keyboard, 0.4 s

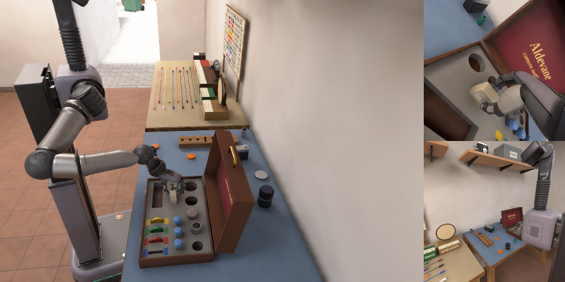R -116 730 736, 0 99 -10, 99 1 12, 32, tips 13 17 104, 20 62 105, 6 61 105, -9 35 52. Base. Camera 803, 2 56 83, 100 -4 0

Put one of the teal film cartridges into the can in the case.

> d4 r33 w7 z7 thumb 0 -3 0 index 0 3 0 middle 0 4 0 ring 0 0 1
